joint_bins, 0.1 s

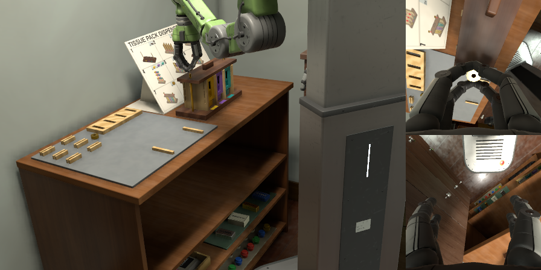R joints -17 -55 53 115 119 149 46, 261 -144 126, 0 0 -100, 0 100 0, 126, tips 18 -74 147, 18 74 147, -18 74 147, -18 -74 147. L joints 9 -12 71 57 109 161 155, 493 261 193, 0 0 -100, -58 -81 0, 0, tips 19 3 145, 18 -3 146, -18 -3 145, -18 3 146. Torso joints 740. Base. Camera -1103 723 672, 87 -27 -41, -32 -94 -7

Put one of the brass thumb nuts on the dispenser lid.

128 128 128 128 128 128 128 255 128 128 128 128 128 128 128 128 128 128 128 128 128 128 124 132 131 126 133 1 128 128 128 128 128 128 128 128 128 128 128 128 128 128 128 128
